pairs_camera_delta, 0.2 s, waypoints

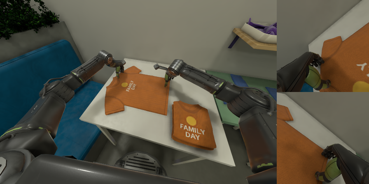R 205 -75 682, -1 66 76, 27 -72 63, 59, tips 15 10 124, 21 84 125, 4 84 125, -12 85 122, -27 87 109. L -146 -146 746, 1 66 75, -28 73 -63, 59, tips 15 -10 124, 21 -84 126, 4 -84 125, -12 -85 122, -27 -86 109. Base. Head 9 49. Camera 492, 0 -66 -75

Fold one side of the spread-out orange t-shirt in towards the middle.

R: position x=+0 y=+3 z=+4 grip=-1 thumb thumb_x=+0 thumb_y=+0 thumb_z=+0 index index_x=+0 index_y=+0 index_z=+0 middle middle_x=+0 middle_y=+1 middle_z=+0 ring ring_x=+0 ring_y=+0 ring_z=+0 little little_x=+0 little_y=-1 little_z=+0 | L: position x=+2 y=+3 z=+4 grip=+1 thumb thumb_x=+0 thumb_y=+0 thumb_z=+0 index index_x=+0 index_y=+0 index_z=+0 middle middle_x=+0 middle_y=+0 middle_z=+0 ring ring_x=+0 ring_y=-1 ring_z=+0 little little_x=+0 little_y=+0 little_z=+0 | base forward=+0 left=+0 turn_left=+0.0 | head pan=+0.1 tilt=+0.0
